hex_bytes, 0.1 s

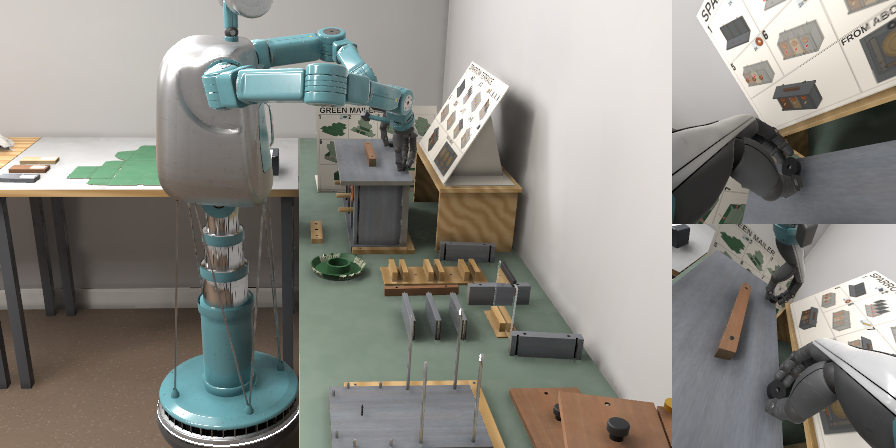R 193 562 1918, 0 100 -1, 47 1 88, 28, tips 15 25 125, 24 68 125, 6 68 125. L 182 562 2164, 0 100 0, -84 0 -54, 29, tips 15 -25 124, 24 -68 126, 6 -68 125. Base. Camera 788, 1 36 93, 100 -2 0

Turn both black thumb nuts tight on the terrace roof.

8008008008027FF5F5B6C8008008008008008008008008007FD80280780A7FD5F6B3A800800800800800800800800800800800800
